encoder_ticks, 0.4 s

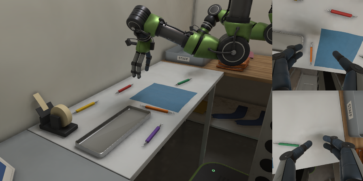R joints 13 -20 126 38 -96 72, 403 -227 150, 38 -9 -92, 5 -99 12, 28, tips 0 -23 145, 12 22 146, -12 22 146. L joints 21 -7 117 42 -109 92, 415 273 155, 8 2 -100, 17 -99 -1, 81, tips 0 50 145, 12 -48 146, -12 -48 146. Torso joints 727. Base. Camera -139 1041 470, 56 -73 -39, -79 -61 1
2195,1822,3485,2477,958,2872,28,0,-23,145,12,22,146,-12,22,146,2287,1972,3384,2531,804,3099,81,0,50,145,12,-48,146,-12,-48,146,727,0,0,2048

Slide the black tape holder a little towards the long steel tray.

2110,1796,3477,2352,911,2519,29,0,-24,146,12,23,147,-12,23,147,2473,2035,3289,2522,804,2864,81,0,50,145,12,-48,146,-12,-48,146,727,0,0,2048
